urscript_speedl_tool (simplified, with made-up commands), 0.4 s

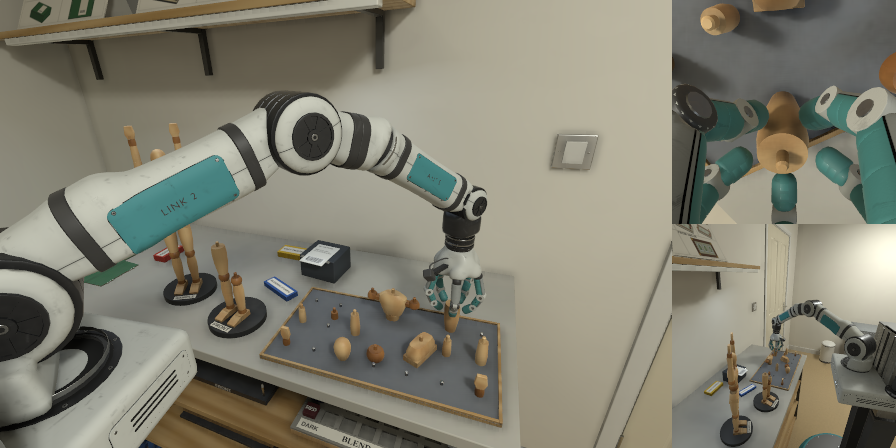R 247 516 680, 0 100 0, 26 0 96, 44, tips 0 -29 146, 28 -9 146, 18 24 146, -17 24 147, -28 -9 147. Camera 600, -2 41 91, 100 4 0

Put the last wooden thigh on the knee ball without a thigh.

speedl(in_tool([0.000, 0.000, 0.000, 0.00, 0.00, 0.00]), a=5)
rq_move(201)
set_thumb([0.000, 0.009, 0.000])
set_index([-0.010, 0.005, 0.000])
set_middle([-0.008, -0.010, 0.000])
set_ring([0.009, -0.013, 0.000])
set_little([0.014, 0.006, 0.000])
